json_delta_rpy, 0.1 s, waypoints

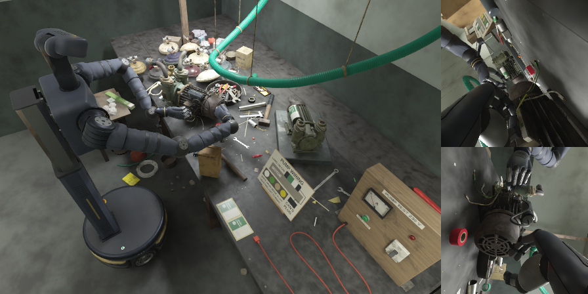R 737 -103 894, 74 50 -46, -43 87 24, 26, tips 15 26 125, 24 67 125, 6 67 126, -10 41 66, -21 39 59. L 595 74 855, 97 24 -11, -24 97 0, 0, tips 15 -39 107, 19 -53 109, 7 -45 62, -10 -44 56, -22 -42 51. Base. Camera 33 -1117 1932, 37 57 -73, 83 -55 0

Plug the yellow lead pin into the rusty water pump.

{"right": {"position": {"x": 0.2, "y": -0.2, "z": 0.1}, "rotation": {"roll": -0.2, "pitch": 0.2, "yaw": 0.1}, "grip": 0.28, "thumb": {"thumb_x": 0.2, "thumb_y": 0.2, "thumb_z": 0.0}, "index": {"index_x": 0.0, "index_y": -0.7, "index_z": 0.0}, "middle": {"middle_x": 0.0, "middle_y": -0.4, "middle_z": 0.0}, "ring": {"ring_x": 0.0, "ring_y": 0.0, "ring_z": 0.1}, "little": {"little_x": 0.3, "little_y": 0.0, "little_z": 0.1}}, "left": {"position": {"x": -0.5, "y": 0.5, "z": -3.8}, "rotation": {"roll": 0.1, "pitch": 0.5, "yaw": 0.1}, "thumb": {"thumb_x": 4.2, "thumb_y": -15.1, "thumb_z": -9.5}, "index": {"index_x": 3.0, "index_y": 15.0, "index_z": -11.0}, "middle": {"middle_x": 0.0, "middle_y": 0.0, "middle_z": 1.0}, "ring": {"ring_x": -0.2, "ring_y": 0.9, "ring_z": 1.1}, "little": {"little_x": -0.1, "little_y": 0.1, "little_z": 0.5}}, "base": {"forward": 0.0, "left": 0.0, "turn_left": -0.1}}
